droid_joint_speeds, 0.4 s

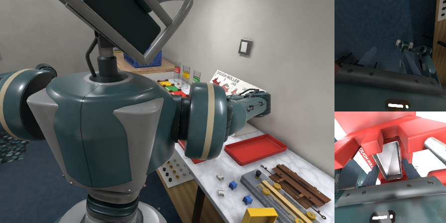R joints 80 43 -103 94 -93 84 21, 424 -236 27, -22 -12 -97, 51 -86 -1, 66. L joints 118 96 -114 139 -89 95 -137, 271 350 179, 0 0 -100, 0 -100 0, 74. Torso joints 402. Base. Camera -324 -159 597, 88 8 -48, 11 -99 4

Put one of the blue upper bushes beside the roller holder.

[0.16, 0.07, 0.08, 0.14, 0.11, 0.18, 0.04, 0.40, 0.00, 0.00, 0.00, 0.00, 0.00, 0.00, 0.00, 0.33, 0.000, 0.000, 0.000, 0.000]
